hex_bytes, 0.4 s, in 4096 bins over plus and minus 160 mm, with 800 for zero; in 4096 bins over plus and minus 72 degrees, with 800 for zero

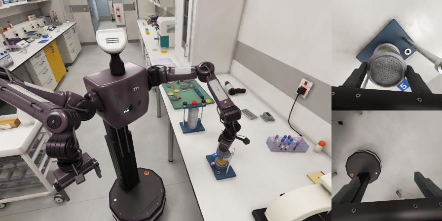R -306 586 342, 0 100 0, -69 0 -73, 110. L 323 773 642, 0 100 0, -61 0 -79, 75. Base. Camera 901, -1 59 81, 100 1 0

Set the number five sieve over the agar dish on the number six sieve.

8028028018008008000007FB80096F80080080060C800800800
